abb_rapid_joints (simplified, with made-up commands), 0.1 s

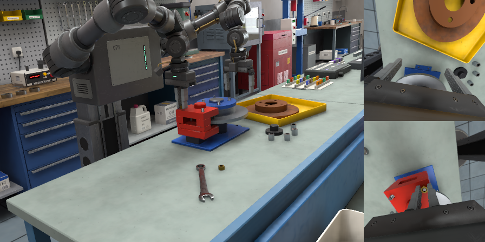R joints 117 0 -102 117 -67 19 122, 383 -3 146, 0 0 -100, -100 8 0, 16. L joints 125 48 -120 129 -74 16 73, 421 322 142, 0 0 -100, 100 -7 0, 110. Torso joints 710. Base. Camera 1210 -950 459, -63 72 -29, 76 64 -7
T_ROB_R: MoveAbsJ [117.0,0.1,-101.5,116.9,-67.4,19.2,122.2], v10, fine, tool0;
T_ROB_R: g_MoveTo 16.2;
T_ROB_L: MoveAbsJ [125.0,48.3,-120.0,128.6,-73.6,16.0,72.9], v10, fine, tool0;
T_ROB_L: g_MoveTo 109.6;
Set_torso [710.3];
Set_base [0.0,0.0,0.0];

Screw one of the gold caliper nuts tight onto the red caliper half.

T_ROB_R: MoveAbsJ [115.9,0.3,-100.0,116.6,-69.2,19.0,146.7], v60, fine, tool0;
T_ROB_R: g_MoveTo 9.1;
T_ROB_L: MoveAbsJ [125.0,48.3,-120.0,128.5,-73.6,16.0,72.8], v10, fine, tool0;
Set_base [0.1,0.0,0.0];
